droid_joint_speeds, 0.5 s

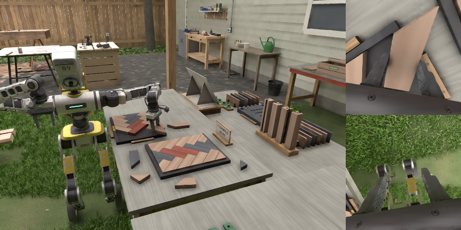R joints 122 35 -87 98 -59 107 -112, 381 -130 238, -1 0 -100, 0 -100 0, 59. L joints 67 99 -56 120 -84 104 67, 279 446 72, -8 8 -99, 70 -71 -12, 48. Torso joints 280. Base. Camera 1565 103 749, -86 31 -41, 34 94 -1

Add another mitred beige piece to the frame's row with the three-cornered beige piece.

[0.00, 0.00, 0.00, 0.00, 0.00, 0.00, 0.00, 0.46, 0.00, 0.00, 0.00, 0.00, 0.00, 0.00, 0.00, 0.65, 0.000, -0.153, 0.000, 0.000]
